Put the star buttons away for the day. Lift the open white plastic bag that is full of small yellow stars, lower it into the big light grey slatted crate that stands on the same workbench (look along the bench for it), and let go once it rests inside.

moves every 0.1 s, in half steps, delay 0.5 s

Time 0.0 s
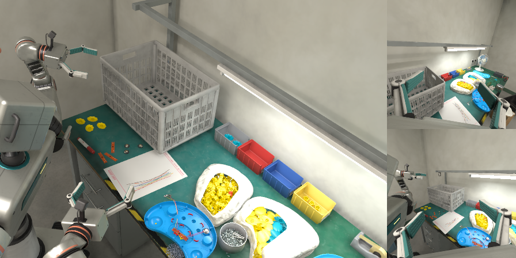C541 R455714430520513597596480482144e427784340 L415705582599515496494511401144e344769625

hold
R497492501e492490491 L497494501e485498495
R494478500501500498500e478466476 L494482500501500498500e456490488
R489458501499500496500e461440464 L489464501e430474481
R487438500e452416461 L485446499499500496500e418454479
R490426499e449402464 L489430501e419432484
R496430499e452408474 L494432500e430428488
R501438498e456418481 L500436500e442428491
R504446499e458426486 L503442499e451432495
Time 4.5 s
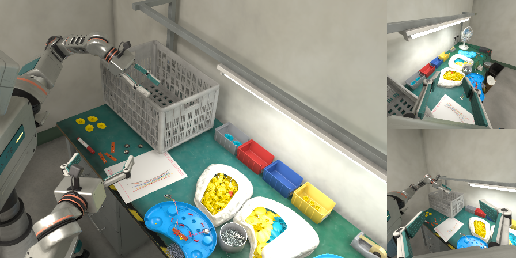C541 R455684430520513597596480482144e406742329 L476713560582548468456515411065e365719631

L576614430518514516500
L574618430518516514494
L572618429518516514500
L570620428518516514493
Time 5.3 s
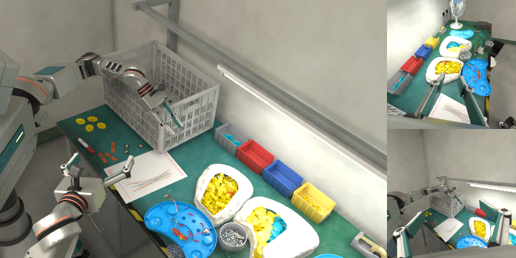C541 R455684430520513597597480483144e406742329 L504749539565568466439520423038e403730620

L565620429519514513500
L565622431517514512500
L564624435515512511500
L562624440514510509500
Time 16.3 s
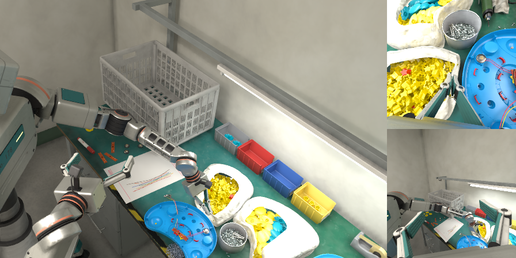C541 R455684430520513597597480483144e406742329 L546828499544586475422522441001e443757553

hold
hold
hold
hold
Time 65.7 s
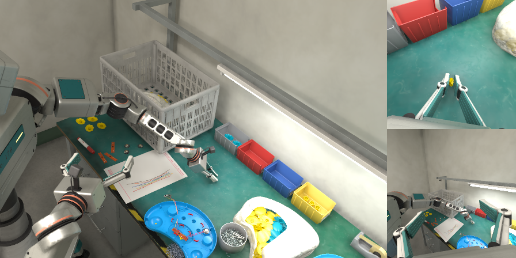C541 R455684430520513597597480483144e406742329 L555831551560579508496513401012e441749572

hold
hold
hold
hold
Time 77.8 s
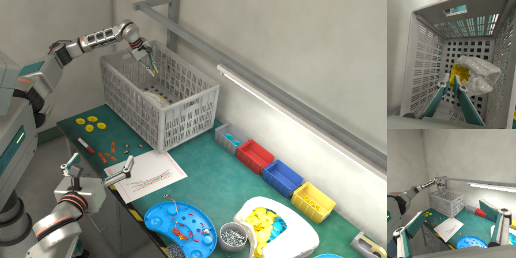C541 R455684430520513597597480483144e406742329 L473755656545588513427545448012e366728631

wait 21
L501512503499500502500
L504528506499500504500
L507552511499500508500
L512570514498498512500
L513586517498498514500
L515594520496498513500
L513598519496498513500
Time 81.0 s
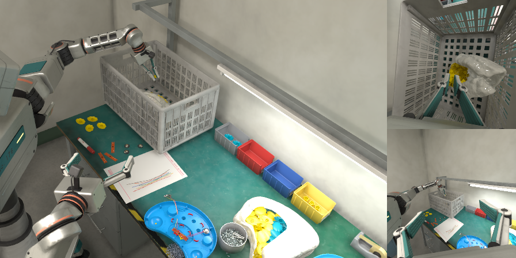C541 R455684430520513597597480483144e406742329 L474764658540591512425540447012e368727631

L505564510499498508500e531492495
L508562509499500508500e531494495
L508560509498500508500e532494494
L506554506498500506500e532496494
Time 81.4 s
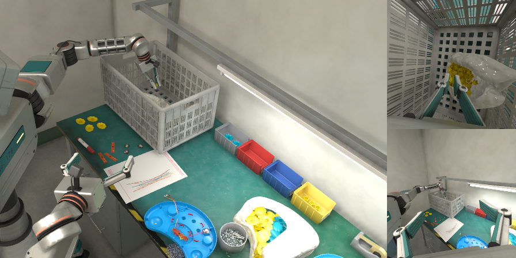C541 R455684430520513597597480483144e406742329 L476779661533594510423533446012e374725630

L504546506498500506500e527496494
L503530503e518498495
Le511498497
hold
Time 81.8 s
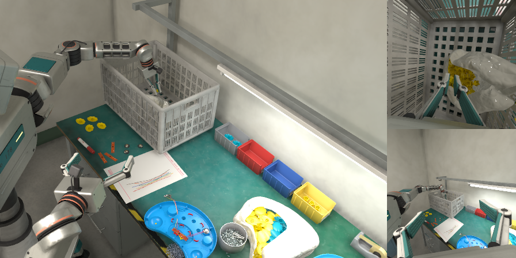C541 R455684430520513597596480483144e406742329 L477789662528595509422529445012e379723629

hold
hold
hold
L500502500500500500519
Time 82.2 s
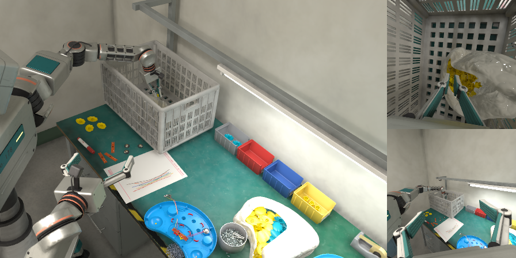C541 R455684430520513597597480483144e406742329 L478797663525596508421525444012e384723628

hold
hold
L500500500
hold
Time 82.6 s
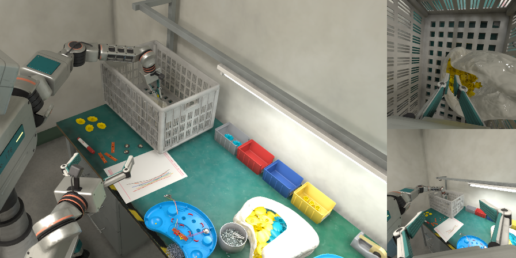C541 R455684430520513597597480483144e406742329 L478798663525597508421525444012e384722628

L500492500
L501478498501500498500
L499456497501500496500
L496432494502502492500
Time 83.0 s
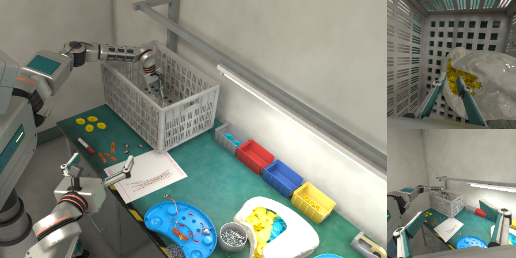C541 R455684430520513597597480483144e406742329 L478798663525596508421525444031e384723628

L492406493505504491500
L491384489506504489503
L490368486506506487500
L487362481507506485506
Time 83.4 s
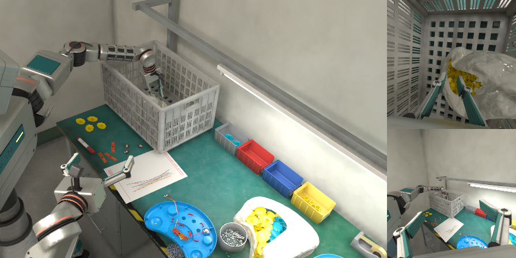C541 R456684430520513597597480483144e406742329 L478797663525596508421525444031e384722628

L482360477509506484500
L476360469512506483504
L472360463514508482500
L468364458516510482500e463520503
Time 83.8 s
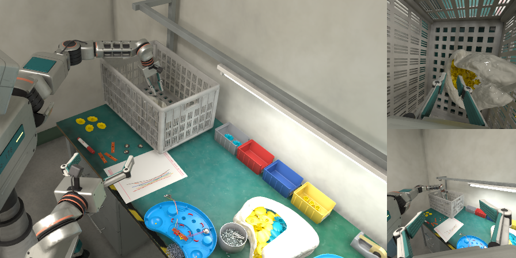C541 R455684430520513597597480483144e406742329 L478785662530595510421530446031e378723629

L468374458516510482500e472518501
L469388458514508484503e477518499
L474408464511506487500
L480430470509506490500
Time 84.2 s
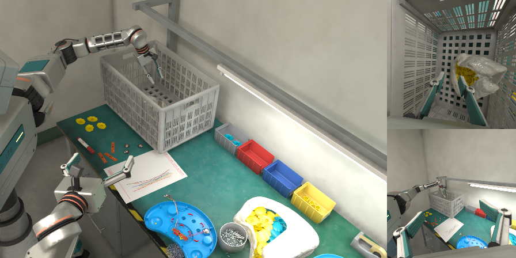C541 R455684430520513597597480483144e406742329 L475763659538592513422539450041e371724631

L487454481506504494500
hold
hold
hold
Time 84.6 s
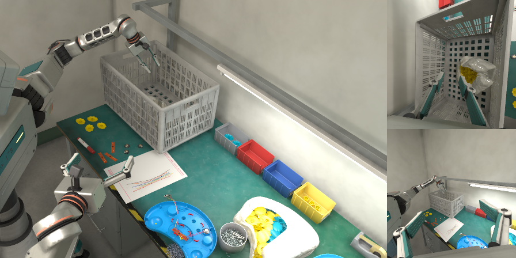C541 R455684430520513597597481483144e406742329 L470744653548586518425551458044e365728631

hold
hold
hold
hold
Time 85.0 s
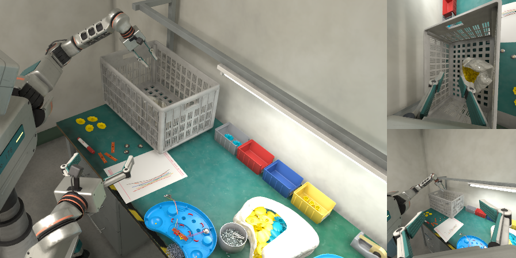C541 R455684430520513597597480483144e406742329 L468735649552583521426556462044e364728631

hold
hold
hold
hold
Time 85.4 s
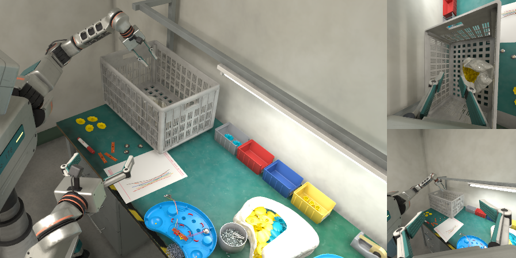C541 R455684430520513597597480483144e406742329 L468734649552583521426556462044e364728631

hold
hold
hold
hold
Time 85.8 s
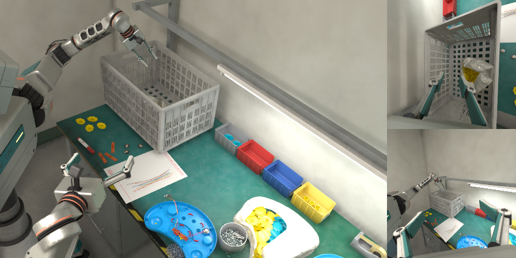C541 R455684430520513597597480483144e406742329 L468734649552583521426556462044e364728631

hold
hold
hold
hold
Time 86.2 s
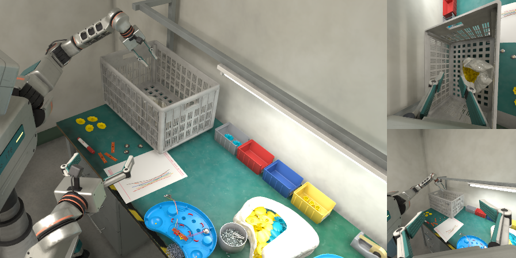C541 R455684430520513597597480483144e406742329 L468734649552583521426556462044e364728631

done
